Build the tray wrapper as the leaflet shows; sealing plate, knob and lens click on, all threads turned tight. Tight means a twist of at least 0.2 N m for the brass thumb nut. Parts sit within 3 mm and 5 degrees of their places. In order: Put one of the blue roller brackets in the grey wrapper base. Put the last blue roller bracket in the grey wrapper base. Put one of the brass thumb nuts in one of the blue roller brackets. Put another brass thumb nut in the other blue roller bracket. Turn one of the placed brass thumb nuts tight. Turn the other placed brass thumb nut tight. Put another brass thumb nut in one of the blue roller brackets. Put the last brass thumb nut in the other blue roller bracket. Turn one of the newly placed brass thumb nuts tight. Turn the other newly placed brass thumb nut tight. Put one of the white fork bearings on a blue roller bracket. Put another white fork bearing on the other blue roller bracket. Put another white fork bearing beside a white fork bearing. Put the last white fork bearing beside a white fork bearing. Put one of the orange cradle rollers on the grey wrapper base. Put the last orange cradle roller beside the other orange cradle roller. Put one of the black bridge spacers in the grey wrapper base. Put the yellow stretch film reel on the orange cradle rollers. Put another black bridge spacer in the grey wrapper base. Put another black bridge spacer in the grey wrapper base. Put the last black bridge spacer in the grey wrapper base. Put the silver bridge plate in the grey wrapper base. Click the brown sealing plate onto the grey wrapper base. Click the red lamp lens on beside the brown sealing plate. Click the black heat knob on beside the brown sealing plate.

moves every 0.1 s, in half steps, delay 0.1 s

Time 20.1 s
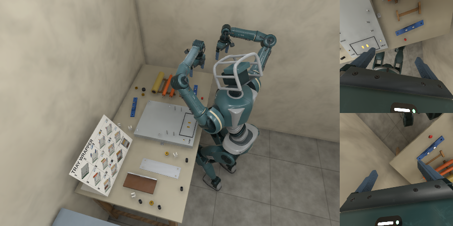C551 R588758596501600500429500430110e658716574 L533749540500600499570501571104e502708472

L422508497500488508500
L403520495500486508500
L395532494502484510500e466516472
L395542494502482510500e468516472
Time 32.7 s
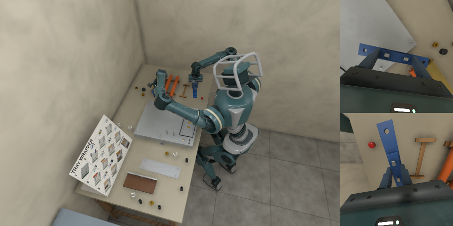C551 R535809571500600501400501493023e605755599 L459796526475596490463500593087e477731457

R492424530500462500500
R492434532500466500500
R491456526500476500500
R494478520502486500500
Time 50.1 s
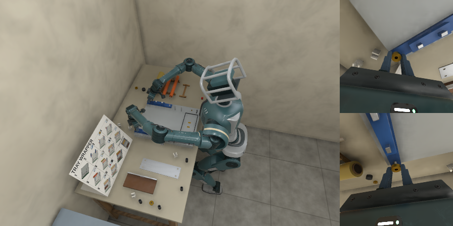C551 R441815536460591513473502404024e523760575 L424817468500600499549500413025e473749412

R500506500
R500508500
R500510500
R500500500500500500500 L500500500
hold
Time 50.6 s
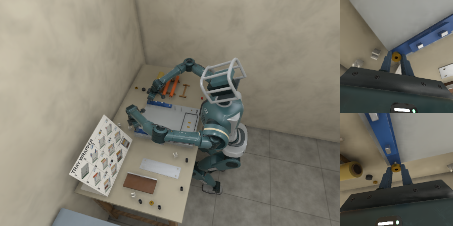C551 R441815536459590513473502404024e523760575 L424817468500600499549500413025e473749412

hold
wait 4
R500504500500500498500
R500506500
R500510502
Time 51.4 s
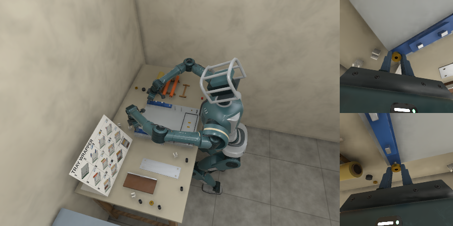C551 R441815536460591513473502404024e523760575 L424817468500600499549500413024e473749412

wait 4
R502510502
hold
R500510500
hold
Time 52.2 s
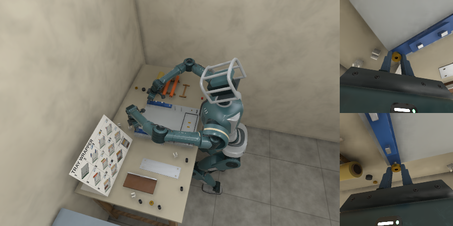C551 R441815536459590513473502404024e523760575 L424817468500600499549500413024e473749412

hold
R498508500
hold
R498510502
hold
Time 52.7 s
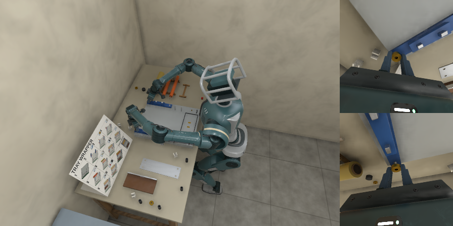C551 R441816536460591513473502404024e523760575 L424817468500600499549499413024e473749412

hold
R500500500
R500504500
R500508500
R500512500
R500514500
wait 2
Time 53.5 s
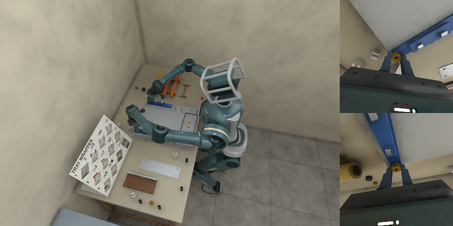C551 R441816536459590513473502404024e523761575 L424817468500600499549500413024e473749412

R500514500500498498500
R502512500
R502512502500500498500
R500500500500500500500
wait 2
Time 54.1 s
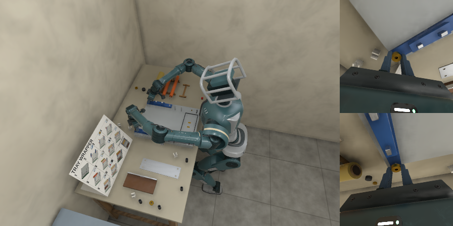C551 R441816536459590513474502403024e523761575 L424817468500600499549499413024e473749412

hold
hold
R500502500500500500514
hold
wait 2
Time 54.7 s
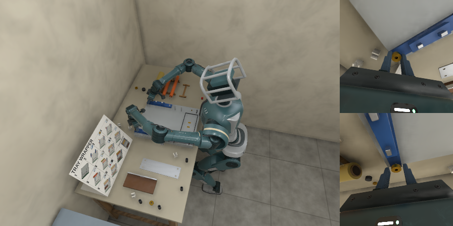C551 R441817536459590513474502403038e523761575 L424817468500600499549499413024e473749412

R498500500500500498500
R500500500498500490500
R500502500494500479500
R500502500493500473500
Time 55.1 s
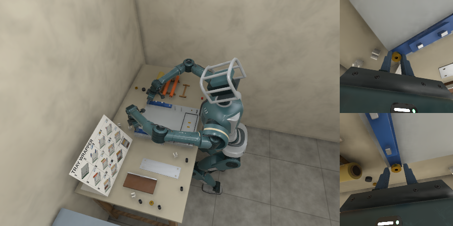C551 R441817536466594511474502403038e521761573 L424817468500600499549499413024e473749412

R502502500493500473500
R502502500493500473500
R502504500493500473500
R502504498493500473500
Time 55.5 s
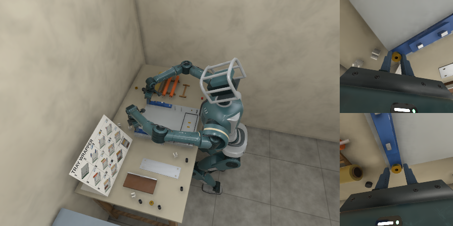C551 R441817536486599506474502403038e516761567 L424817468500600499549499413024e473749412

R502502500493500473500
R502502500494500481500
R502502500496500491500
hold
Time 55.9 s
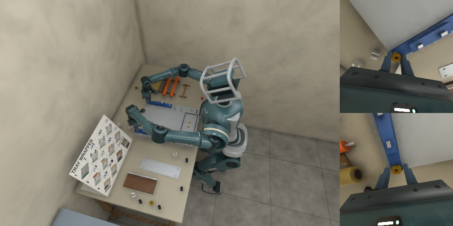C551 R442818536501600501474501403038e512762561 L424817468500600499549499413024e473749412

hold
hold
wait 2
R498500500500476500494
R498500500500452500500
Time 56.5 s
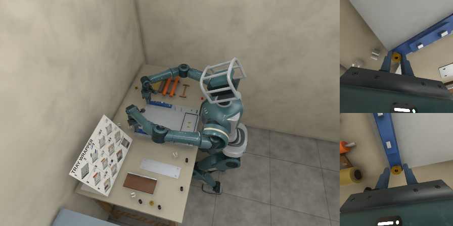C551 R442818536501600501481501402034e512762561 L424817468500600499549499413024e473749412

R500500500500442500500
R500500500500446500488
R500500500500470500500
R500500502500500500500 L500500500500506500500
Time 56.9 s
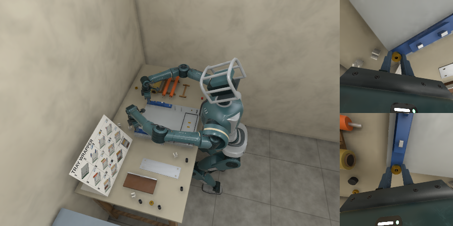C551 R442818536501600501515501401026e512762561 L424817468500600499549499413024e473749412

R500500502500546500500 L498500500500534500500
R500500502502588500494 L498500500500566500500
R500500500502608500500 L498502500500580500500
R500500500500612500500 L498502500500584500500
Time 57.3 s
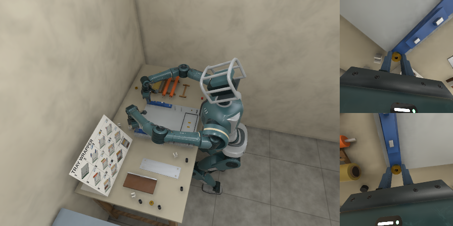C551 R442818536501600501454502411026e512762561 L424817468500600499505499400024e472750411

R500500500500612500500 L498502500500586500500
R500500500500614498500 L498502500500586500500
R500500500500614498500 L498502502500584500500
R500500498502612498500 L498502502500584500500
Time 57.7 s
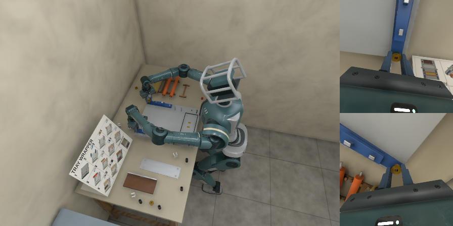C551 R442818536501600501403501475026e512762561 L424817467500600499446499416024e472752411

R500500498502612500500 L498502502500584500500
R500500498500612500500 L498502502500586500500
R498500498500612500500e500492498 L498502502500586500500
R498500498500612500500 L498502502502584500500
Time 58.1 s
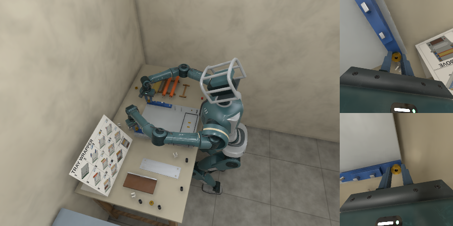C551 R442818536501600501411500545026e512761561 L424817467500600499410499456024e472754410

R498500498500614500500 L499502504502586500500
R498500498500614500500 L499502504500586500500e500500502
R496500499500614500500 L501502504500586500500
R496500499500612500500 L501502504500584500500
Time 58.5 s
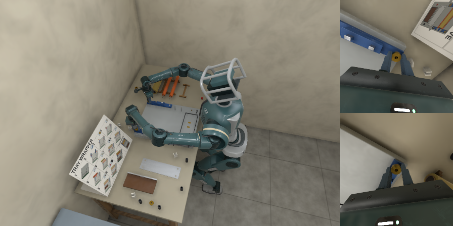C551 R442818536501600501483499599026e512761561 L424817467499600499403500524024e472754410

R496500499500612500500 L501502504502586500500
R496500501500612502500 L501502504500586500500
R496500501500612502500 L501502504500586498500
R496500501500614500500 L503502504500584498500
